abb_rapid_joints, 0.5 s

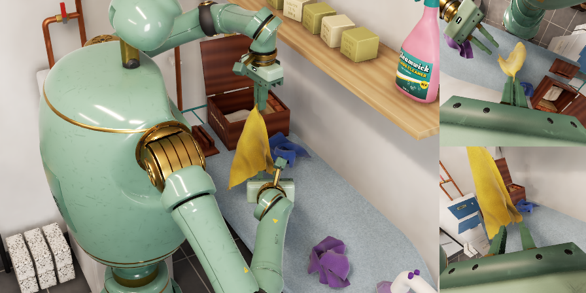R joints 10 55 -40 134 -121 27 -29, 349 -75 1033, 40 87 -29, 91 -42 0, 27. L joints 98 14 -73 105 150 -135 -26, 370 16 1191, -1 0 -100, -18 98 0, 2. Torso joints 403. Base. Camera -268 -1173 2016, 33 75 -58, 91 -41 -1
T_ROB_R: MoveAbsJ [10.5,54.8,-39.9,133.9,-121.5,27.1,-29.2], vmax, fine, tool0;
T_ROB_R: g_MoveTo 27.1;
T_ROB_L: MoveAbsJ [98.2,14.5,-72.7,105.1,149.7,-135.3,-26.4], vmax, fine, tool0;
T_ROB_L: g_MoveTo 1.7;
Set_torso [403.1];
Set_base [0.0,0.0,0.0];

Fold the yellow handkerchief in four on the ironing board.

T_ROB_R: MoveAbsJ [7.2,42.4,-37.4,133.6,-144.3,36.5,-18.9], vmax, fine, tool0;
T_ROB_L: MoveAbsJ [98.2,14.4,-72.7,105.2,149.7,-135.3,-26.4], vmax, fine, tool0;
T_ROB_L: g_MoveTo 0.1;
